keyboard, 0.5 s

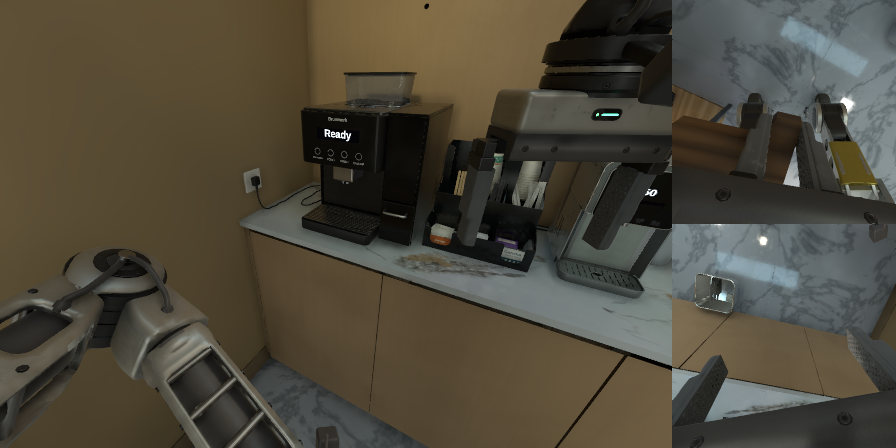R 186 129 225, 0 100 0, -100 0 5, 110. L -14 503 86, 0 100 9, 96 2 -27, 23. Base. Head 3 28. Camera 1365, 0 47 88, 100 0 0

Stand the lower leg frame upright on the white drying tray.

R> a1 L> x10 B -50 5 -9.5
